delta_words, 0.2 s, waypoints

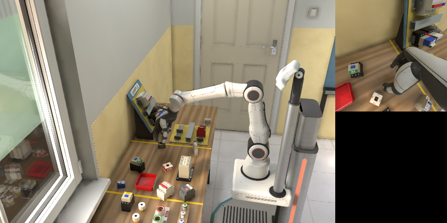R -79 1079 1577, -14 89 -44, -44 34 83, 44, tips 22 21 177, 21 112 178, 9 62 105, -14 57 94, -31 55 84. Camera 1215, -2 49 87, 100 3 0

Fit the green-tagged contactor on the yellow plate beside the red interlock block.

R left 46 down 1 near 36 tipaway 3 ccw 12 tipleft 8 close 1t500499500i500500500m500500500r500500500l501500499
